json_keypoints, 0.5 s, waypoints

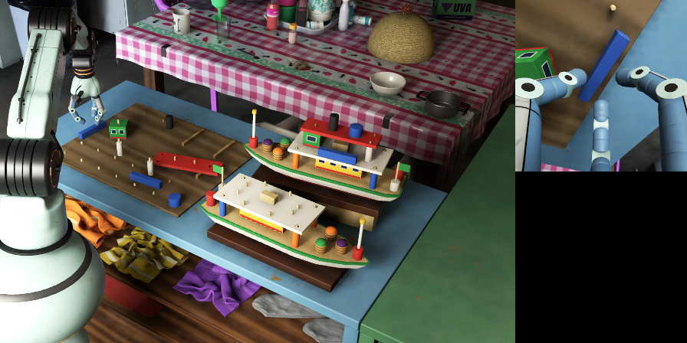R 514 371 59, 0 0 -100, 6 100 0, 35, tips 0 -26 147, 22 13 146, -22 13 146. Base. Camera -726 -1010 1124, 70 43 -57, 54 -84 3
{"arm": {"points": [513.5, 371.4, 178.7, 512.2, 343.3, 58.8, 515.6, 398.6, 58.6], "thumb": [0.0, -25.7, 146.5], "index": [22.5, 12.9, 146.5], "middle": [-22.1, 12.7, 146.5]}, "base": [0.0, 0.0, 0.000]}

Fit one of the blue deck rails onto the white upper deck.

{"arm": {"points": [510.1, 373.1, 149.8, 509.2, 345.4, 29.7, 512.6, 400.9, 29.8], "thumb": [0.0, -25.7, 146.6], "index": [21.9, 12.6, 146.5], "middle": [-22.4, 12.7, 146.6]}, "base": [-0.1, 0.0, 0.000]}
